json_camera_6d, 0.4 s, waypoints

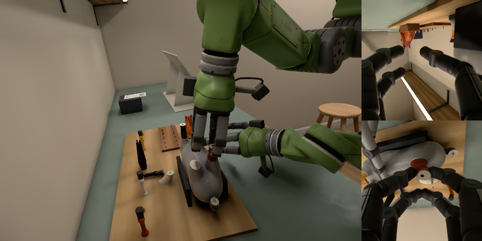R 47 49 420, -9 87 48, -3 48 -88, 15, tips 18 -14 146, 18 17 146, -18 5 146, -18 -6 146. L 111 45 589, -61 -2 80, -77 26 -58, 21, tips 18 4 145, 18 -33 147, -18 -33 146, -18 107 125. Base. Camera 359, -12 -92 -38
{"right": {"position": [0.047, 0.049, 0.420], "rotation": [0.995, 0.094, 0.013, -0.034, 0.478, -0.878], "gripper": 0.015, "thumb": [0.018, -0.014, 0.146], "index": [0.018, 0.017, 0.146], "middle": [-0.018, 0.005, 0.146], "ring": [-0.018, -0.006, 0.146]}, "left": {"position": [0.111, 0.045, 0.589], "rotation": [0.198, 0.965, 0.171, -0.771, 0.261, -0.581], "gripper": 0.021, "thumb": [0.018, 0.004, 0.145], "index": [0.018, -0.033, 0.147], "middle": [-0.018, -0.033, 0.146], "ring": [-0.018, 0.107, 0.125]}, "base": [0.000, 0.000, 0.000]}

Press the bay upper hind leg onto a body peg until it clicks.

{"right": {"position": [0.047, 0.050, 0.421], "rotation": [0.996, 0.093, 0.012, -0.034, 0.478, -0.877], "gripper": 0.019, "thumb": [0.018, -0.017, 0.146], "index": [0.018, 0.020, 0.145], "middle": [-0.018, 0.008, 0.146], "ring": [-0.018, -0.009, 0.145]}, "left": {"position": [0.115, 0.057, 0.593], "rotation": [0.259, 0.944, 0.206, -0.762, 0.331, -0.556], "gripper": 0.022, "thumb": [0.018, 0.005, 0.145], "index": [0.018, -0.033, 0.147], "middle": [-0.018, -0.033, 0.147], "ring": [-0.018, 0.106, 0.125]}, "base": [0.000, 0.000, 0.000]}
